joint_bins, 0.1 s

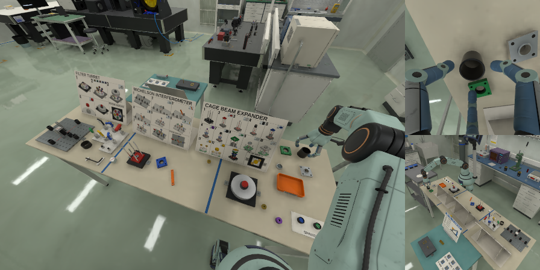R joints 16 58 57 1 60 -154, 632 -187 53, 0 -1 -100, -74 68 0, 71, tips 0 -44 147, 37 22 147, -38 22 146. Torso joints 314. Base. Camera 41 235 699, 59 20 -78, 33 -95 0

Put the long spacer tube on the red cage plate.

128 129 129 128 126 128 129 128 128 128 128 128 128 128 128 128 128 128 128 128
